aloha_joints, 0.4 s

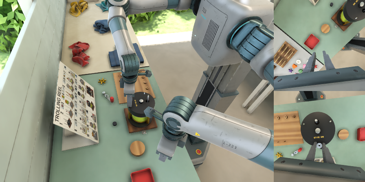R joints 89 2 -107 96 -93 73 -72, 514 101 176, 0 0 -100, 25 97 0, 24. L joints 110 76 -118 124 89 -80 8, 453 431 265, 0 0 -100, -63 -77 0, 31. Torso joints 864. Base. Camera 626 639 874, -18 -65 -74, -97 23 3
[1.918, 1.329, -2.058, 2.169, 1.551, -1.401, 0.135, 0.24, 1.551, 0.037, -1.868, 1.670, -1.629, 1.278, -1.249, 0.19, 0.864, 0.000, 0.000, 0.000]

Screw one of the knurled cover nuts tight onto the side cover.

[1.918, 1.329, -2.058, 2.169, 1.552, -1.402, 0.135, 0.24, 1.532, 0.043, -1.842, 1.674, -1.650, 1.306, -0.159, 0.14, 0.864, 0.000, 0.000, 0.000]
